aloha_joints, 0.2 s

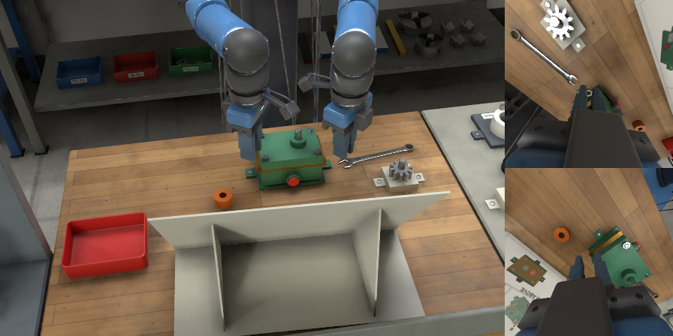R joints -18 23 82 0 -105 132, 547 -62 107, 0 -1 -100, -91 41 0, 22. L joints -12 18 86 0 -104 60, 534 122 85, -1 0 -100, 74 -67 -1, 12. Torso joints 818. Base. Camera 1353 -45 839, -72 -1 -70, 2 100 -4
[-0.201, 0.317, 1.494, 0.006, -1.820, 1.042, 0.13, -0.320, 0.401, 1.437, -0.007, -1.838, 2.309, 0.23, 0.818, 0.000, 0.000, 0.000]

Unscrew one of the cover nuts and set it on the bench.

[-0.128, 0.394, 1.314, 0.002, -1.711, 0.584, 0.00, -0.363, 0.413, 1.418, -0.003, -1.830, 2.352, 0.23, 0.818, 0.000, 0.000, 0.000]
